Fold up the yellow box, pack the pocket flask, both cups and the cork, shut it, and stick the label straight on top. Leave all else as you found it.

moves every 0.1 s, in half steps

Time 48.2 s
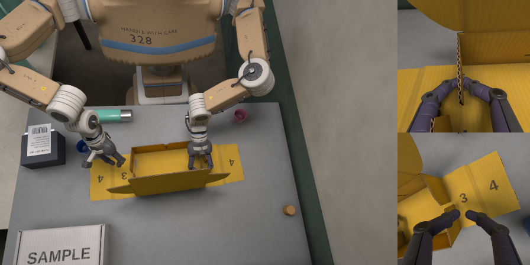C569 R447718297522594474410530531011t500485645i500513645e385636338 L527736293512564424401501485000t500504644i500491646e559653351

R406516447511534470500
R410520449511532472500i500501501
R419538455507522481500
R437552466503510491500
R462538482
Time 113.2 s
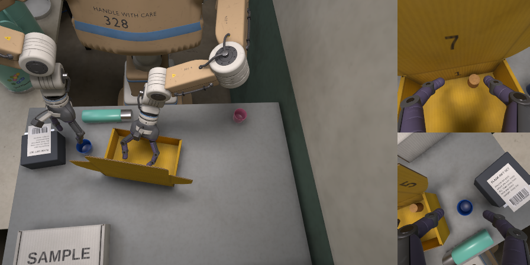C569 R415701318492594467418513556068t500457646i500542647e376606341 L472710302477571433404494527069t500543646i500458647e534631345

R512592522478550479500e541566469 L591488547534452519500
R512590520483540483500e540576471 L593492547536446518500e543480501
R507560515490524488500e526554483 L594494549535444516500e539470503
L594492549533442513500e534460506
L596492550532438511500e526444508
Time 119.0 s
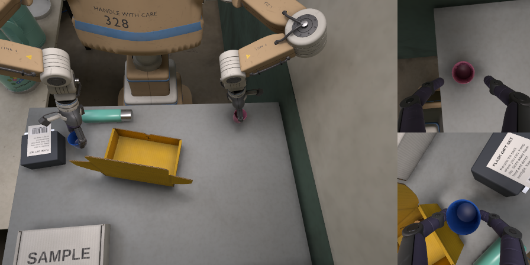C569 R417711317494591459435528571045t500470646i500531646e380617337 L563716355533595501503500400070t500544646i500457647e579615360

R573478514502460502500
R594474516502450500500
R596478514502450500500e536488496
R597484510502448498500e540494497
R598492505500448498500 L498496502
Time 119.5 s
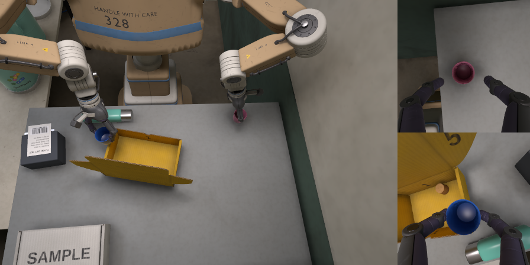C569 R443707320511592462410526535045t500470646i500531646e390614336 L564716355533595501503500400070t500544646i500457647e579615360

R598498503497454496500
R592506502495462497500
R573534502498478498500
R549564502500492498500
R521586503
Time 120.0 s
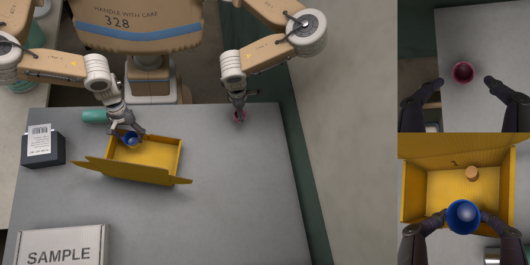C569 R462714320520591465405527514045t500470646i500531646e403622334 L564716355532595501503500400070t500544646i500457647e579615360

R504592501
R494570503
R494540503
R494520503
R496510503t500508498i500487497
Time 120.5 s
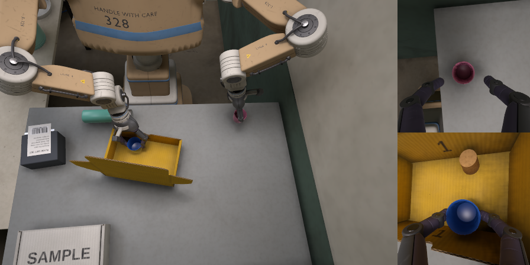C569 R463730320521591464405527514045t500470646i500531646e404635334 L564716355532595501503500400070t500544646i500457647e579615360

R496504503t500503499i500495499
Rt500499500i500501500
Rt500497500i500503500
Rt500495500i500505500
Rt500494500i500505500
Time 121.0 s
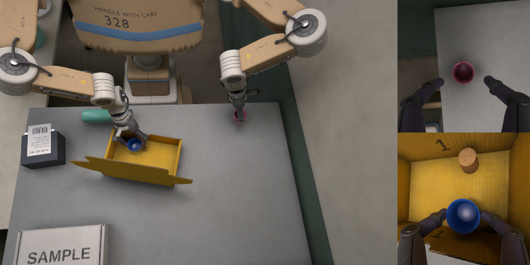C569 R463731320521591464405528514053t500465646i500535646e404636334 L564716355532595501503500400070t500544646i500457647e579615360

Ri500503500
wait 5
R498498500
hold
hold
hold
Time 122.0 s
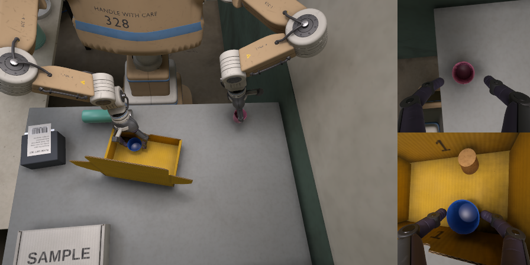C569 R463731319521591464405528514059t500462646i500537646e404636334 L564716355532595501503500400070t500544646i500457647e579615360

L509542503e499530492
L519582503
L517576503
L511546502e511546502
R496496503 L503518504
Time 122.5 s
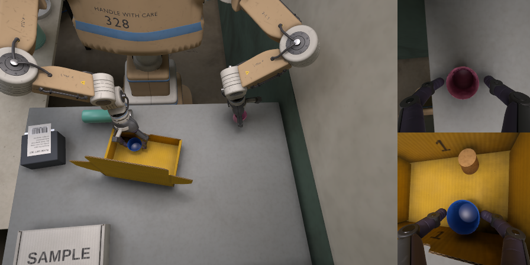C569 R463731319521591464405527514059t500462646i500537646e404636334 L567730355533595501503501400070t500544646i500457647e580626359

hold
hold
Lt500494500i500506500
Lt500488500i500512500
Lt500488500i500512500
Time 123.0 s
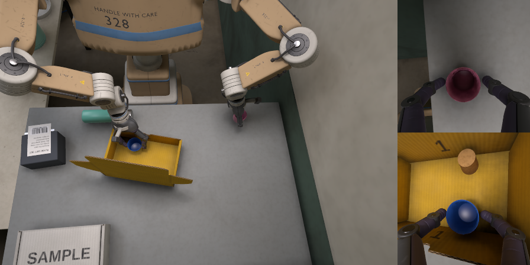C569 R463731319521591464405528514059t500462646i500537646e404635334 L567732356533595501503500400060t500538646i500462647e580627359

Lt500488500i500512500
Lt500489500i500512500
Lt500496499i500506499
Lt500493497i500512496
Lt500490496i500518494
L498496502
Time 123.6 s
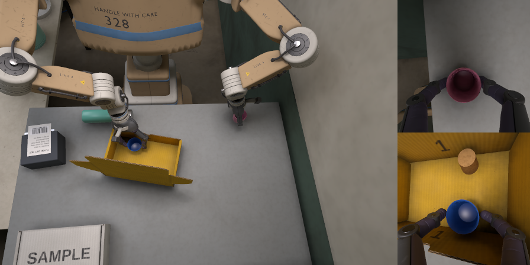C569 R463731319521591464405528514059t500462646i500537646e404636334 L567732356532595501503500400045t500531646i500469647e580627359

L498484500t500487497i500517496
L498468500
L498446502
L498428502
L498420502
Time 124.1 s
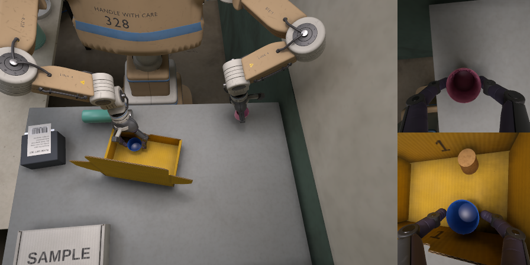C569 R463731319521591464405528514059t500462646i500537646e404635334 L567722355532595501503500400044t500531646i500470646e582620361

L496424503
L498452502
hold
hold
hold
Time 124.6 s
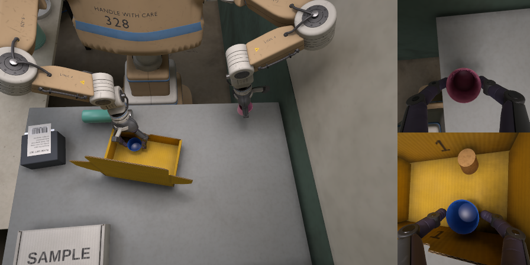C569 R463731319521591464405528514059t500462646i500537646e404636334 L567712355532595501503500400044t500531646i500470646e583612364

hold
hold
L496496503
L494496503
hold
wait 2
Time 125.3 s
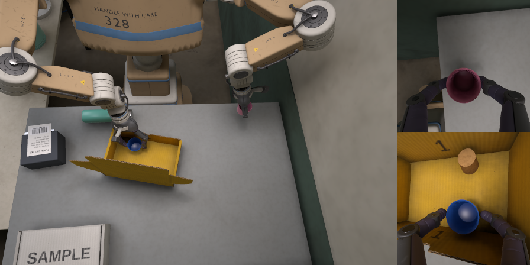C569 R463731319521591464405528514059t500462646i500537646e404635334 L567712356532595501503500400044t500531646i500470646e583612364

R498460502505508495500e494470499 L467496487503526506500
R496426503512518490500t500495500i500506500 L434494473506552509500
R490416504522530484500 L419490465506564511500e463488474
R483428507531540480500 L421490465504564510500e461490476
R468440514535546480500 L421492465502566510500e466496479
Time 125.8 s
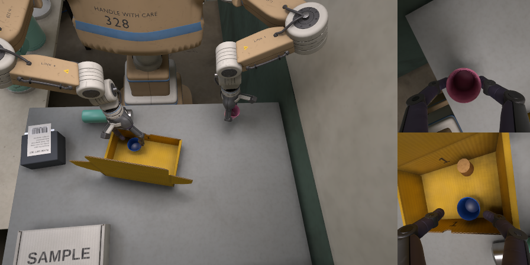C569 R461716320525593473413534537068t500458646i500542646e396625334 L552711348525597493462503408044t500531646i500470646e575610359

R455456520537548481500 L421494467499566508500e468496481
R446472526538548483500 L423492467499564506500
R438484529538548485500 L423492465497564505500
R437494533539546489500 L423492467497564505500
R439498535541546491500 L423492467494564503500
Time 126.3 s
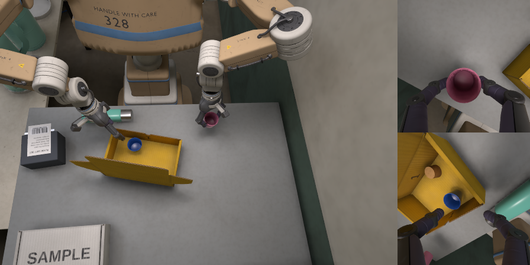C569 R447709327531595493445524580069t500457646i500543646e374625337 L531710339512598481416500446044t500531646i500470646e565610354

R444504538541548493500 L425492466492564501500
R448510541540546495500 L425494466490564500500
R455518546540546499500 L425494466489564498500e459500487
R458526552540544499500 L423492465487562496500
R460536562529530501500 L419492463489548498500
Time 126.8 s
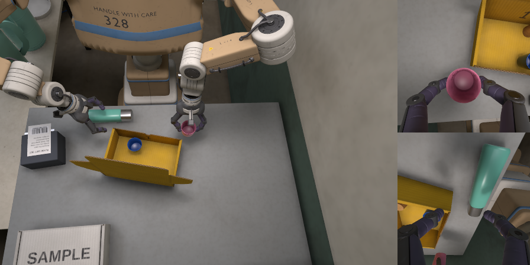C569 R435712338536592511481496598069t500457646i500543646e359631345 L512708330500596471400499496044t500531646i500470646e554610350

R463540567513512502500 L414492462494528499500
R478526547504502499500 L410492459496512501500
L414498460498504500500
L429528468
R504498501500500502500 L452560478
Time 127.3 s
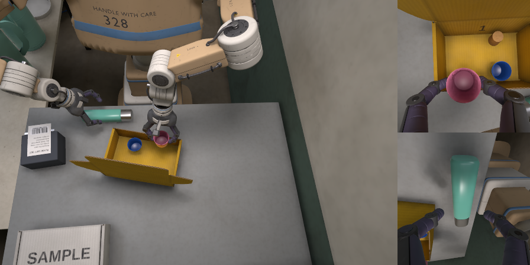C569 R429719348538591517490486599069t500457646i500543646e353636349 L487710318496595468401501515044t500531646i500470646e535614347

L476586490
R502496502 L496590499
L503570504
L505542503
L503522504
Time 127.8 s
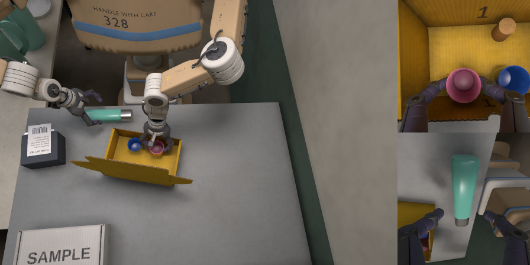C569 R429719348538591517491486599069t500457646i500543646e354636349 L484729316496595468401501515044t500531646i500470646e529629346

L503510504t500491498i500513497
L503502504t500497499i500505499
Lt500501500i500499500
L502498502t500503500i500497500
Lt500505500i500495500
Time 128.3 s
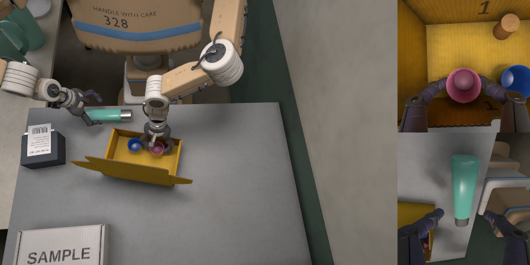C569 R429719348538591517491486599069t500457646i500543646e354636349 L484731316496595468401500515048t500533646i500468646e529630346

Lt500506500i500494500
Li500496500
Lt500502500
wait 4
R505498503 L505498503
hold
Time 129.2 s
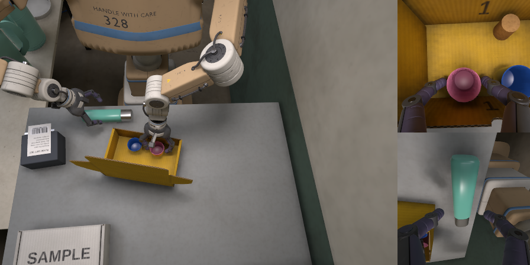C569 R429719348538591517491486599069t500457646i500543646e354636349 L484731316496595468401500514059t500538646i500463646e529630346

hold
hold
R514542508e515522491
R524582512e530552487
R522576510e527548489
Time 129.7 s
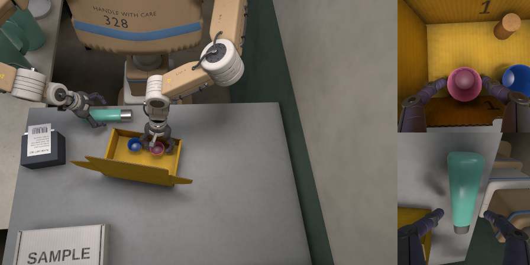C569 R432728349537591517490485598069t500457646i500543646e357641347 L484731317496595468401500514059t500538646i500463646e529630346

R514542508
R507518507
R503504504
R500498502
Rt500506500i500494500
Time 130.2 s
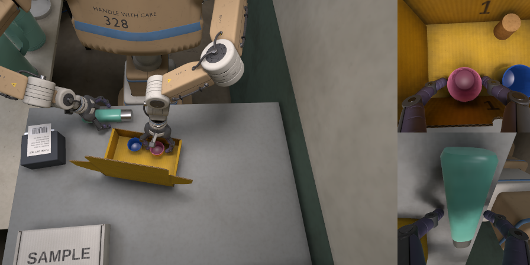C569 R433734350538591517491486599069t500457646i500543646e359645346 L484731316496595468401500514059t500538646i500463646e529630346

Rt500512500i500488500
Rt500512500i500488500
Rt500512500i500488500
Rt500511500i500488500
Rt500501500i500499500
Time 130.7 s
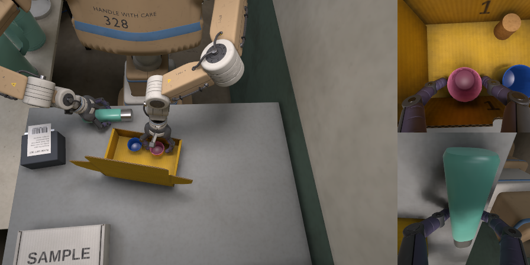C569 R433734350538591517491486599044t500471646i500531647e359645346 L484731316496595468401500514059t500538646i500463646e529630346

Rt500511496i500480494
Rt500524490i500462484
R502496502t500534485i500452475
R502482502i500454476
R502466502t500534485i500452475
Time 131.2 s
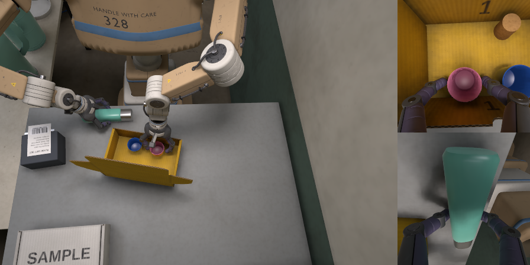C569 R433734350537591517491486599041t500472645i500529646e359645346 L484731316496595468401500514059t500538646i500463646e529630346

R500440502
R502418502
R503408504
R502414502
R500446502
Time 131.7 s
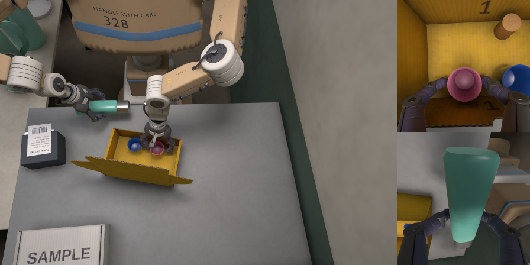C569 R433714350538591516491486599041t500472645i500529646e356633347 L484731316496595468401500514059t500538646i500463646e529630346

hold
hold
R502496502
R508494497498500500500 L502490502
R531492470490506500500 L502454502500498500500
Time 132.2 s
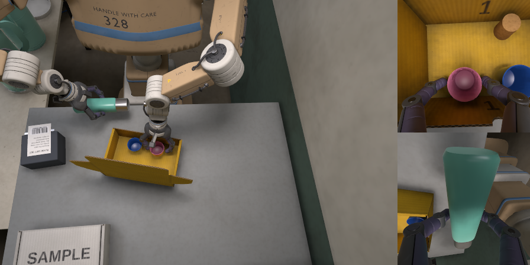C569 R433712350538591516491486599041t500472645i500529646e356632346 L484730316496595468401500515059t500538646i500463646e529630346

R557490441484512501500e553486468 L506416501502496502500t500496500i500504500e509438503
R573488427482514501500 L523402494502494502500i500505500
R574486424480514501500 L544410486504492499500t500496500i500504500
R574488422478516500500 L567436478506490499500t500496499i500506499
R574486422478516500500 L584458469506488499500t500499500i500501500
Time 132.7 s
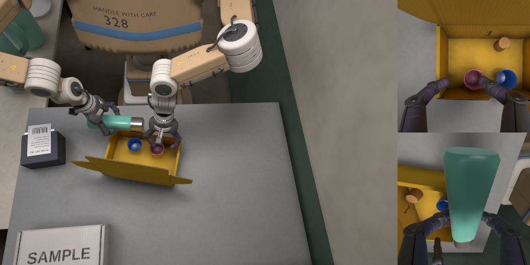C569 R450710331538593497502502600041t500472645i500529646e373629338 L492710313497595470400500509049t500533646i500467646e538614347

R572486423478516500500 L597474465504488499500
R572486423480516499500 L599478465504490499500i500498501
R572490423484512499500 L597480465504490499500
R567500428490508500500 L596482467504490499500
R549532445494504499500 L596482467
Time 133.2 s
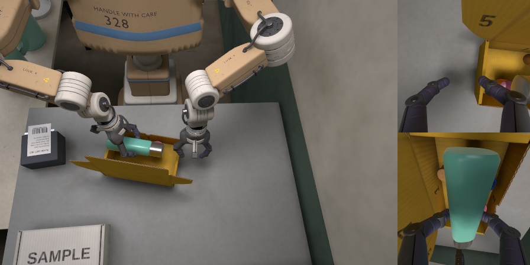C569 R469708309536591480514516598041t500472645i500529646e393629334 L518704303500597474400500499050t500533646i500467647e557611350

R531568466 L588480469500496500500
R512594486e529560503 L555486480
R502598498e519560507
R494574503 L500496502500500498500
R494542503
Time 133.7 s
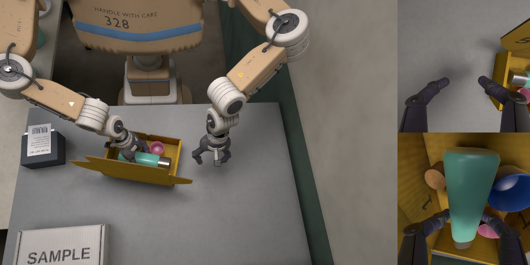C569 R473729304536591479514517598041t500472645i500529646e400642334 L531702298500597474400499497050t500533646i500467647e564610353

R496520503
R498510502t500526490i500462484
Rt500509498i500486497
Rt500499500i500501500
Rt500497500i500503500
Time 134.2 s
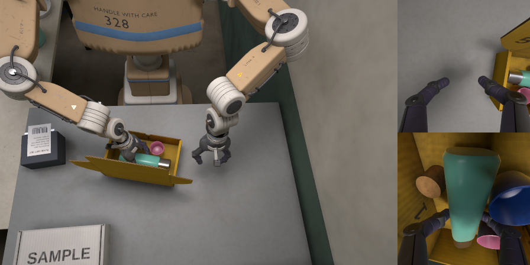C569 R473733304536591479514517597043t500471645i500531646e401644335 L531702299501597474400500497050t500533646i500467647e563610353

Rt500495500i500504500
Rt500494500i500505500
Ri500504500
Ri500502500
hold
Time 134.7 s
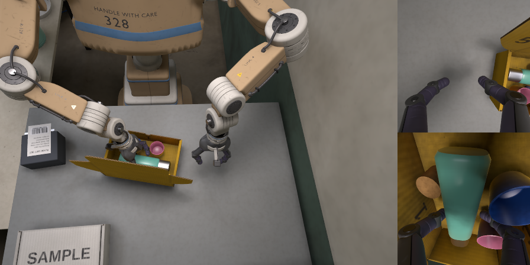C569 R473733304536591479514517597056t500464645i500536646e401644335 L531702299501597474400500497050t500533646i500467647e563610353

hold
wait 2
R496498503 L496498503
hold
hold
Rt500500501
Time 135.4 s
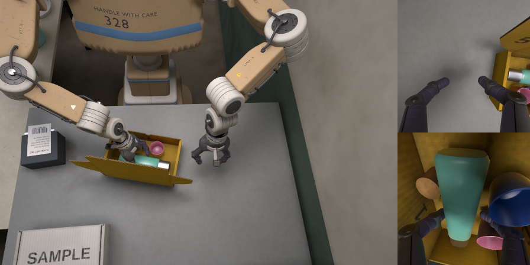C569 R473733304536591479514517597056t500463646i500536646e400645335 L530702299501597474400500497050t500533646i500467647e563610353

hold
hold
Rt500501500
R498486502 L494488501500502500500t500505500i500495500
R498446502 L483456495500506500500
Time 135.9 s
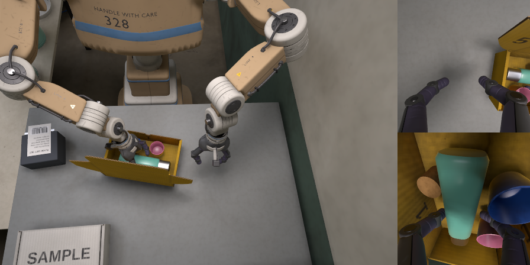C569 R473732304536591479514517597056t500463646i500536646e400644335 L530702298500597474400500497051t500534646i500466647e563610353

R496408503498498500500t500499500i500502501 L470426489500512502500i500496500
R489396504493486505500 L463410484501530506500
R478406504488472510500i500501500 L460414482501548508500
R468420503483456517500 L451422474499556508500
R458434505479446522500 L439438466497554509500
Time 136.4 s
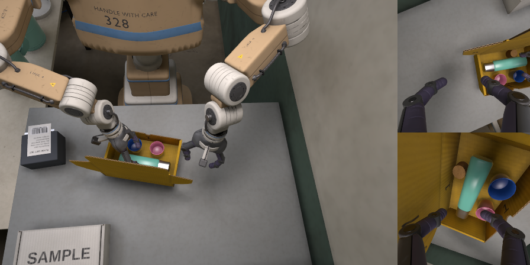C569 R467708305533591477489528595058t500462646i500537647e395628334 L518680292486596477406494533059t500538646i500463647e558600355

R446446505477440522500e473440507 L430460459495544509500
R440452504477438522500e463444510 L432480459495534507500
R438456507480440524500e468446514 L457492475496518503500
R438456507480440524500 L483496493498506502500
R441454508480438524500
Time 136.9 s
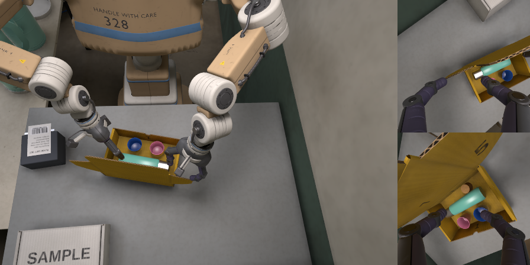C569 R453697305528593476439537571058t500462646i500537646e385612337 L506676285478595479415491552059t500538646i500463647e546601352

R440454506482438525500
R440456506482440525500
R440456506484440525500
R438454507484436525500
R440454502484436525500
